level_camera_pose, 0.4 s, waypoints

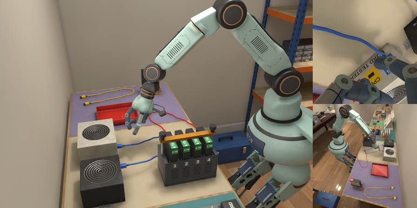R -99 656 946, -35 92 -21, -77 -40 -49, 36, tips 0 28 103, 21 12 146, -22 12 147. Base. Camera 757, -1 49 87, 100 2 0
R475664487465592479423460451036t500500500i500500500m500500500 B500500500

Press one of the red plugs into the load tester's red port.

R488664501485593468461465415035i501500500
